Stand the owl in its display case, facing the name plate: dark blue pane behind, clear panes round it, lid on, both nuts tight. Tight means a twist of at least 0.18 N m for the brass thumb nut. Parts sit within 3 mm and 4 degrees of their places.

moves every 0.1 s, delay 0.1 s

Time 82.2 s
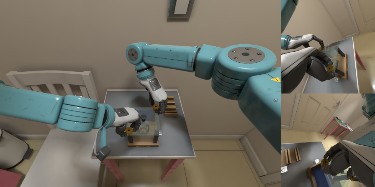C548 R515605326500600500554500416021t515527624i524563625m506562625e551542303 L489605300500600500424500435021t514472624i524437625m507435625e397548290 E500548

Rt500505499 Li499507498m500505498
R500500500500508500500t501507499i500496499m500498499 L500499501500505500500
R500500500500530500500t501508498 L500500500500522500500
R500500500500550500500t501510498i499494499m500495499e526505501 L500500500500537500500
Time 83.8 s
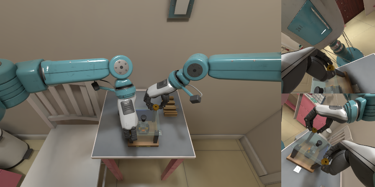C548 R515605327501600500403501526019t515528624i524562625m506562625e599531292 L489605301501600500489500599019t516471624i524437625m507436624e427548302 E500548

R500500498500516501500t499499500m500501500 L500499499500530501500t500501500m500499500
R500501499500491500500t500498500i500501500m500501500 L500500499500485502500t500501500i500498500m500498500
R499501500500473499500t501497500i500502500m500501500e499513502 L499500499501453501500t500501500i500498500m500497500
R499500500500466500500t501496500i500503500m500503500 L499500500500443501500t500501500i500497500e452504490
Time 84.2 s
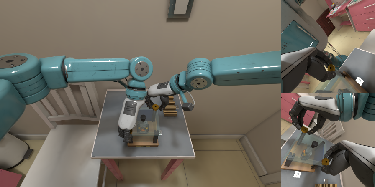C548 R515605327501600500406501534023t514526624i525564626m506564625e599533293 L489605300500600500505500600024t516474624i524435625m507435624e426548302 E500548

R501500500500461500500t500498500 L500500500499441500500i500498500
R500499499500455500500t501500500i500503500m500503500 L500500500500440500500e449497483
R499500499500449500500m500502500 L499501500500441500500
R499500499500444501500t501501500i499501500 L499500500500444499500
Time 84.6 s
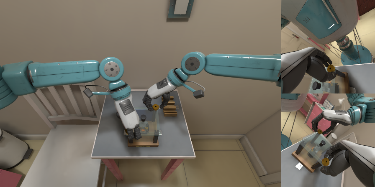C548 R515605327501600500406501467029t515524624i525568626m506568625e592543296 L489605301499600501421499561027t516475624i524433625m507433624e406547296 E500548

R500500499500442500500 L500500500500448499500t499500500i500498500m500499500e468486483
R500500499500441500500 L500499499500454499500m500499501
R500500500500441499500e441496513 L500499499499458499500m500499501e485501488
R500501500501440499500 L500500499499459499500
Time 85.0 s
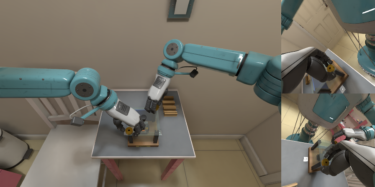C548 R515605326499600499462499408030t515524624i524569626m507568625e570546303 L489605300500600500400500498028t516475624i524431625m507432625e395543290 E500548

R500500501501438499500i500495500m500496500e447491503 L500501500500458500500t499496500i500504500m500503500
R501500501501438499500i500494500m500495500 L501500501500456500500t499495500i500505500m500505500
R501499501501453499500i500494500m500495500 L501499501500465499500t500495500i500506500m500505500
R501500501501497498500i500498500e497497499 L501499501500497499500t500498500i500505500m499500500
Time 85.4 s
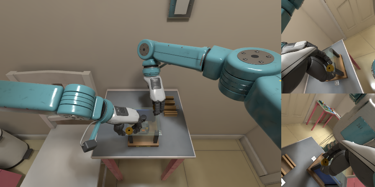C548 R514605326499600499535499406025t515524624i524564626m506565625e553543303 L489605300500600500415499448023t515473624i524435626m507434626e396550289 E500548

R501500501501538499500t500506499i500497499m500498499 L500500500500528500500t501495499i499501499m500502499
R501500502501558499500t501510498i499496498m500497498 L500500501500541500500t501491498i499502499m500504498
R501500501500561500500i499496498e550503498 L500500501500542500500t501487496i499504498m500507497
R500500500500561500500i499496499 L501499501501541500500i499505498
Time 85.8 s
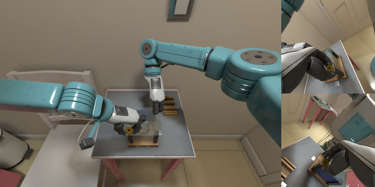C548 R515605326500600500485500401021t514527624i524562625m507562625e566545303 L489605300499600499402499481020t516471624i524436625m506435625e395543289 E500548

R500500500500560500500t502509498i499495499m500497499 L501499501501543499500t500487496i499506498m500507498
R500500500500560500500t502510498i499494499e558495484 L501499500500548499500t499488497
R500500500501560501500t502511497i499494498m499496498 L501499500500553500500i499506499m500506498
R501500500501557501500e546484481 L501499499500558500500
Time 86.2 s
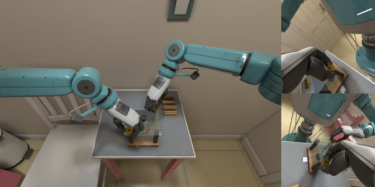C548 R515605327501600500409501458020t514527624i524562625m506562624e589543298 L489605301500600501415500553019t517471624i524437625m507436625e404546294 E500548

R501500500500551501500t503512498i499493498m500495499 L501499499500560500500
R500500500500544501500 L501499499500559500500
R500499500501538501500t502509498i499494498m500496499e508469494 L501499499500558501500t498489497i499504499m500504499e551499514
R501500499501534500500t500504499i499498499m499499499e503473496 L501499499500557501500t499496499i500501499m500501499
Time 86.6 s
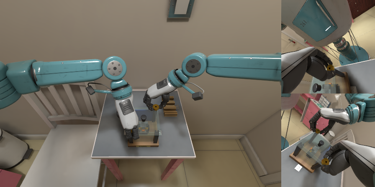C548 R515605327501600500402501522020t515527624i524562625m506562625e598533293 L489605300501600500483500599019t517471624i524438625m507437625e423548301 E500548

R500500499500531500500t499500499i500501500m499501499e504491497 L501499499501556501500t500501500i500499500m500499500
R500500499499513501500t499499499i500501500m500501499 L501499499501525501500t500501500i500499500m500499500
R500500500500490501500t501498500i500502500m500502500 L500500499500481501500t499501500i500498500m500498500
R500500501500474500500t501498500i500502500 L499501500500452501500t499501500i500498500m500497500e463504494
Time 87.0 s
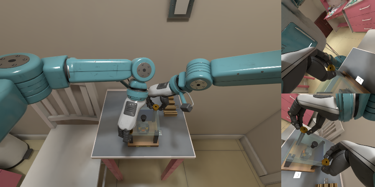C548 R514605327500600500408500539023t514526623i524565625m506565624e599531292 L489605300501600500514500599024t517474625i524435625m507435625e430547303 E500548

R499500500500466500500t500499500m500501500e499524502 L499501500500444501500t500502500i500497500m500496500
R500500499500461500500i500502500m500502500 L500500500500442500500
R500501499500455500500t500501500i500503500m500502500 L500500500500440500500e448499483
R499500500500449500500m500502500 L499500501500441499500
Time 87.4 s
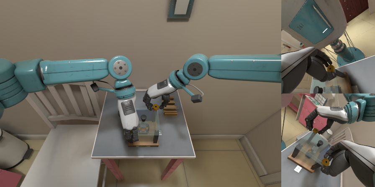C548 R515605327501600500400501494026t514525624i524567625m506566625e595541295 L489605300500600501445499584028t517476625i524433625m507432625e411548298 E500548

R499499500500444500500t501500501 L499500501500444499500i500499500
R500499499500442500500e449507518 L500500500500448499500t499499500e468486483
R500500499500441500500 L500500499500453499500i500499500
R500500500501441499500e441495512 L500499499499457499500e484500489
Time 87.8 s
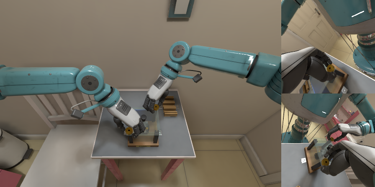C548 R515605326499600500435499424028t515525624i524569625m506568625e576546302 L489605301499600501402499520029t516476625i524432625m507431625e397542291 E500548

R500501500501440499500 L500500499499458500500
R501500501501438499500i500496500m501498501e447491504 L500500500500458500500t499495499i500504500m500504500
R502500501501438499500t500501500i500495500m501497501 L501500501500456499500t499493499i500505500m500505500
R501499501501445498500i500495500m500496501 L501499502500460499500i500505500
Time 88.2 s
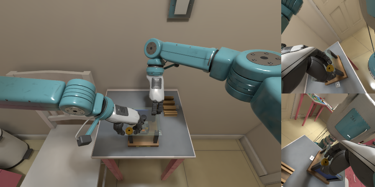C548 R515605326498600499516500401027t515524625i524567625m506567625e555543304 L489605300499600500408499461024t515473624i524433625m507433625e395548289 E500548

R501500501501467498500i500495500m500495500 L501499502501476499500t500501500i500505500m499500500
Rt500504499i500499499m500499499 L501499501501491500500t502496499i499501499m500502499
Rt500509498i499497499m500498498 Lt502490498i499503499m500504499
Rt501514497i499495498m500496498 L500500501500500500500i499502499
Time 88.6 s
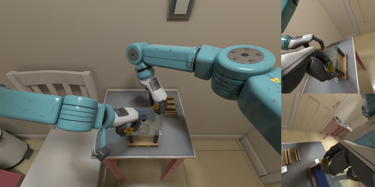C548 R515605326500600499553500415022t515526624i524563625m506563625e551542303 L489605300500600500424500435022t514473624i524437625m506435625e397551290 E500548

Rt502514496i499494498 Lt502491498m500502499
R501500500501501500500t502509498i499495499m500497499 L500500500500501500500t502490497i499503499m500503498
R501500500501518500500e506499501 L500500500500513500500t502488497i499504499m500504498
R500500500500541500500t502510498 L500500500500531501500
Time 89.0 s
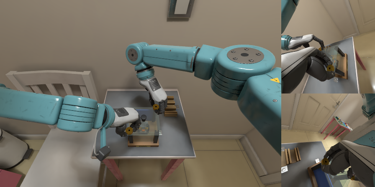C548 R515605326500600501545500411020t514527624i524563625m506562624e552542303 L489605300500600500419500441020t515471624i523436625m507436625e396550289 E500548

R500500500500557500500t502512497i499494498m500496498 L501500500500541501500t501491498i500503499m500503499
R501500500500562501500t503513497e548504500 L501500500499542500500t500490498i500505499
R501500500500562501500 L501500500500541499500t500489497m499504499
R501499500500560500500 L501500500500541499500t500488497
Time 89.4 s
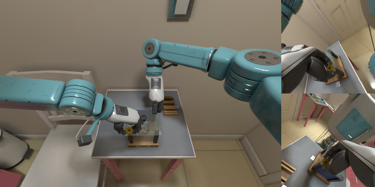C548 R515605326500600501474501403020t514527624i524562625m507562624e569544303 L489605301499600500401499488020t516471624i524436625m507436625e396543290 E500548

R501500500499560501500e558497487 L501500499500545500500i499505498
R501500500500561501500 L501500499500551500500
R501499500500560501500 L501500499500557500500
R501499500500556501500e539482482 L501499498500560500500
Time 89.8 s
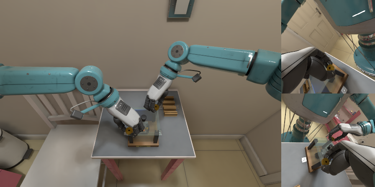C548 R515605327502600501406502466020t514528624i524563625m507563624e591542297 L489605301500600500421500561019t516471624i524436625m506436625e406546295 E500548

R500500499500549501500 L501499498500560501500
R500500499500541501500e514470491 L501500498500559501500
R500499499500536502500t502506499i499496499m500497499 L500500498500557501500t499493498i499503499m500502499
R500499498500532501500t500501500i500499500m500499500e503481497 L500499498500556501500t500499500i500501500m500499500e546495509
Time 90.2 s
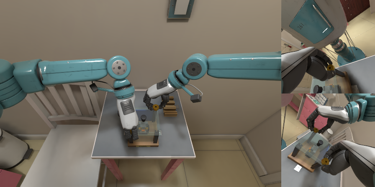C548 R515605327501600500404501528020t514528624i524563625m507563624e598531293 L489605301501600500493500600019t517471624i524436625m506437625e425548302 E500548

R499499498500524501500t500499500i500501500m500501500 L500499498500545501500t500501500i500499500
R500500499500503501500t500499500i500502500m500502500 L500500499500506501500t500501500i500498500m500498500
R500500500500482500500t501498500i500503500m500502500e501509501 L499500499501467501500t499501500i500497500m500497500e476503496
R499500500500470499500t501498500m500502500 L498501499500447501500t499502500m500497500
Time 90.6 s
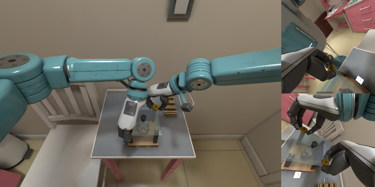C548 R515605327500600500408500540024t513527624i524565625m507565625e598530292 L489605300501600500516500599024t517474625i524434625m506435625e429547302 E500548

R499500499500464500500i500502500 L499500500500443501500e452502489
R500500499500458500500 L500500500500441500500t500501499
R500500500500453501500t501500500i500502500m500502500 L500500500500440500500e450496482
R499500500500447501500 L499500500499442499500i500499500m500499500
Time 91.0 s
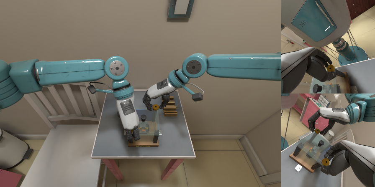C548 R515605327501600500401501487027t514525624i524568625m507567625e594541295 L489605301500600501438499578027t516475624i524433625m506433625e409547297 E500548

R499500499500443500500 L499500500500445499500t499500500
R500500499500441499500e446507518 L500500500500450499500e472485485
R500500500501441499500 L500500499500456499500e481492488
R501500500501440499500e441494510 L500500499499458500500e486505490
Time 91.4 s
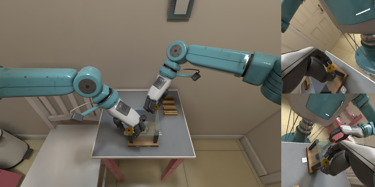C548 R514605326499600500450500413029t515525624i524569625m507568625e573545302 L489605301500600501400499506028t516476624i524432625m506432625e396543290 E500548

R501500500501439499500t500501500 L500500499499459500500m501499500
R501500501501438499500i500495500m500496500e450493502 L500500500500458500500t500496500i500504500m501504500
R501500501501439499500 L500500501500456499500
R501500501501469498500i500495500m500496501 L501499501500476499500t500496500i500504500
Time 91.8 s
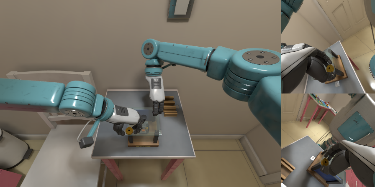C548 R515605326498600499525500403027t515525624i524566625m507567625e554543303 L489605300499600500411499455025t516474624i524434625m507433625e395550289 E500548

R501500501501516498500i500495500m500496500e506500501 L501499501500512499500t499496500i500504500m500499500
R501501501501550499500i500499500m499500500 L500500501500536500500t499500500i499500500m500501500
R501500501501561500500t501507499i499498499m500499499e545503501 L500500501501542500500t500496499i499501499m500503499
R500500501500561500500t501512497i499496498m500497498 L501499501501541500500t501491497i499504498m499506498
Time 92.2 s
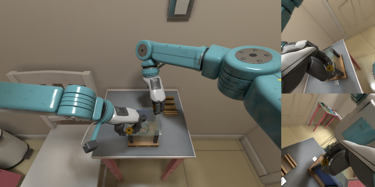C548 R515605326500600501487501401022t515526624i524563625m506564625e563544303 L489605300499600500402499480022t516472624i523435625m507434625e395544289 E500548

R500499500500560500500t501514497i499495498m500495498e557499492 L501499500500541500500t501488497i499506499m499506498
R500500500500560500500t502512497 L500499501500544499500i500505499
R500499500500560501500t502512497i499494498e557492483 L501499500500550499500t499488497i500506499
R500499500500559501500m500495499 L501499500500556500500t498489497
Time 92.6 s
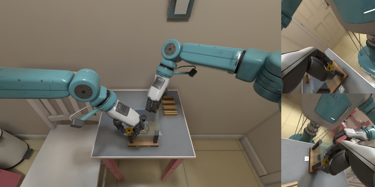C548 R515605327501600500422501437020t514528624i524562625m506563624e586543299 L489605300500600500406500533019t518471624i524436625m506436625e401545293 E500548

R500499500500555501500 L501499500500559500500
R500499500500549501500i499494499e525474487 L501499499500560500500t497489497
R500500500501542501500 L501499499500559500500
R500499500501536501500t502507499i499496499m500497499 L501499499500557501500t498493498i499502499m500502499e551497513
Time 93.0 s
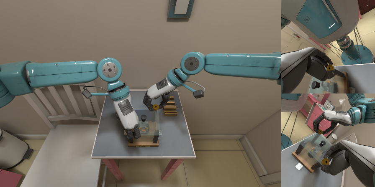C548 R515605327501600500400501508019t514528624i524562625m507563625e598532293 L489605300501600500462500592019t517471624i524438625m506436625e420548300 E500548

R500499500500531501500t500501500i500499500m500499500e500477497 L501499499500554501500t500499500i500501500m500501500
R500500500499526501500t500499500i500501500m500501500e503499498 L501499499501548501500t501500500i500499500m500499500
R500500500499508500500t500499500i500502500m500502500e504509499 L501499499501513501500t500501500i500498500m500498500
R500500500500486500500t501498499i500502499m500502499 L501500499501473501500t499501500i500497500m500497500
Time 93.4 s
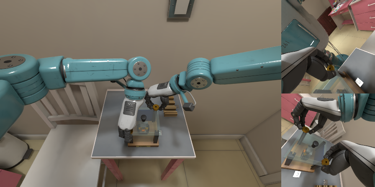C548 R514605327500600500411500546022t514526624i524563625m507564625e598529292 L489605300501600500529500596022t519473625i524436625m506436625e433546303 E500548

R499500501500471499500t500498500i500502500m500502500e501522501 L499500500500449500500t499501499m500497500e461504494
R499500500500465500500t500499500i500502500m500502500 L499501500499443500500t499501499i500498500
R501500499500460500500i500502500m500503500 L500500500499441500500
R500500499500454500500i500502500 L500500500500440500500e449498482
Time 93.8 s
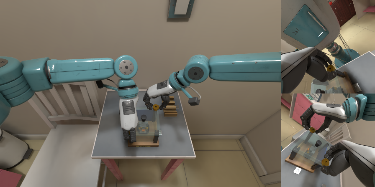C548 R515605327501600500400501507027t514525624i524566625m507567625e597539294 L489605300500600500460500592027t518475624i524434625m506433625e415549299 E500548

R499500500500448500500t501500500i500502500 L499500501500441500500t500499500
R499500500500443501500 L499500501500444500500e461487482
R500500499500441500500 L500500500500449499500t499499500i500498500
R500500500500441499500e442501515 L500499499500455499500m500499500
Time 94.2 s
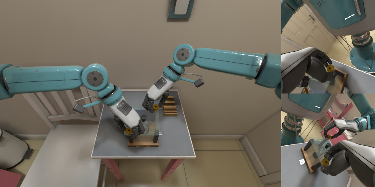C548 R514605326499600500430500428029t515525624i524568625m507568625e581546300 L489605301499600501403499524027t517475624i524433625m506433625e399543292 E500548

R500500500500441499500e440493512 L500499499499458499500t498500500e485503488
R501500500501440499500 L500500500499459500500
R501500501501438499500i500496500m500496500e449493502 L500501500500458500500t499497500i500505500m501504500
R501500501501438499500 L501500501501456500500
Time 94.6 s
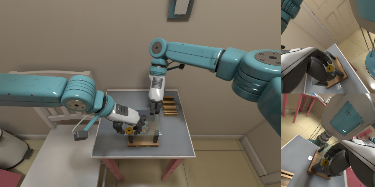C548 R515605326499600499498499400029t515524624i524568625m507568625e558544304 L489605300499600499404499473028t516475624i524431625m506432625e395546289 E500548

R501499501501449499500i500495500m500496500 L501499501501462499500i500505500
R501500501502472498500i500495500m500496500 L501499502501479499500t500497500i500505500m500499500
R501500501i500498500m500498500 L501499501500493499500t500499500i499501500m500501500
Rt500505499i499499499 Lt501493499i499502499m499503499
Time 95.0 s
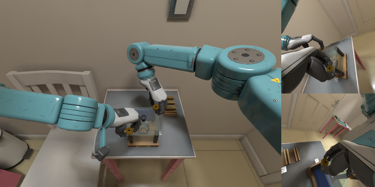C548 R515605326500600500553500415024t515524624i524563626m507563625e551542303 L489605301500600500423500436022t515473624i524437626m507434625e397551290 E500548

Rt501510498i499497499m499498499 Lt502488497i499504498m499506498
Rt500506499i499498499m499500499 Lt501490498i499503499m500504499
R501500501500500500500i500497499m500498499 Lt501488497i499505499m500505499
R501500500500511500500t501506499i499495499e503499500 L500500501500509500500t501487497
